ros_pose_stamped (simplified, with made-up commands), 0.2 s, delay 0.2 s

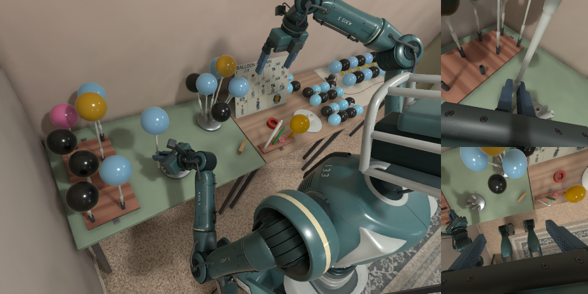R 477 -54 469, 0 0 -100, 0 -100 0, 110. L 502 305 134, 69 40 -60, 51 -86 1, 10. Base. Camera 43 534 908, 41 -47 -78, -51 -83 23
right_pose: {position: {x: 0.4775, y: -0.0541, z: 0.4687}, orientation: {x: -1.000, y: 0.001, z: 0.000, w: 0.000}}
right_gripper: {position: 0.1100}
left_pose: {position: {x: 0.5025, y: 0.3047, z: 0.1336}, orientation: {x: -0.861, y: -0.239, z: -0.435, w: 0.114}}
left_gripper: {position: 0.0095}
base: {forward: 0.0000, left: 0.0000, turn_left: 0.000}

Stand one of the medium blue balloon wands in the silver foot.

right_pose: {position: {x: 0.4774, y: -0.0542, z: 0.4687}, orientation: {x: -1.000, y: 0.001, z: 0.000, w: 0.001}}
left_pose: {position: {x: 0.4852, y: 0.2262, z: 0.1359}, orientation: {x: -0.886, y: -0.208, z: -0.409, w: 0.071}}
left_gripper: {position: 0.0061}
base: {forward: -0.0001, left: -0.0002, turn_left: 0.000}
